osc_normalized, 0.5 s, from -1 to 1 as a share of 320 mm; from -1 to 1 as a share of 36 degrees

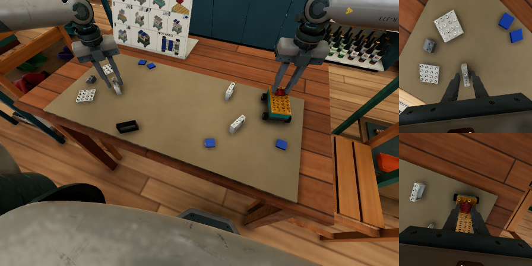R 648 -134 90, 0 0 -100, 11 -99 0, 34. L 554 495 51, 0 0 -100, 65 -76 0, 34. Base. Camera 123 21 515, 52 15 -84, 27 -96 0

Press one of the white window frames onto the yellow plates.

[-0.092, -0.160, 0.075, 0.000, 0.000, 0.000, 0.48, 0.000, -0.001, 0.000, 0.000, -0.003, 0.011, 1.00, 0.000, 0.000, 0.000]
